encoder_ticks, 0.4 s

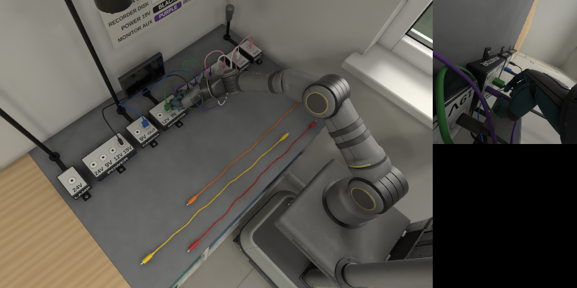R joints 10 58 16 72 -96 -43 -17, 695 143 871, 87 22 -44, -24 97 1, 8, tips 15 25 90, 15 54 92, 5 37 62. Torso joints 492. Base. Camera 213 452 1655, 29 -34 -90, -69 -72 5
2161,2705,2226,2862,959,1560,1859,8,15,25,90,15,54,92,5,37,62,492,0,0,2048

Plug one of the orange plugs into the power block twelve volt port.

2236,2493,2274,3113,1011,1578,1852,12,15,22,90,15,57,92,5,37,63,492,0,0,2048
